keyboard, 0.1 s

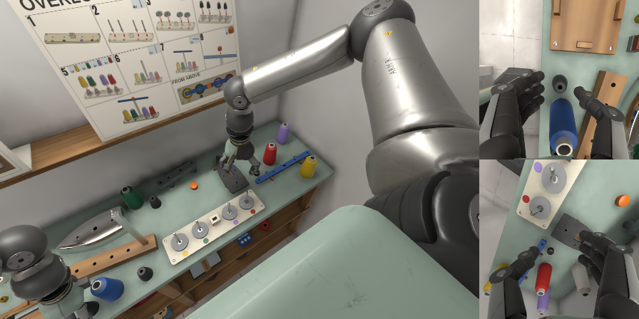R 3 605 446, 1 100 4, -94 0 35, 65, tips 0 -42 145, 23 40 147, 0 40 146, -23 39 147. L -423 675 48, -22 96 -15, -54 1 84, 48, tips 0 34 145, 23 -32 146, 0 -32 147, -23 -32 147. Base. Camera 756, 0 78 62, 100 0 0

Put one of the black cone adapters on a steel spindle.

R> x1 L> f4
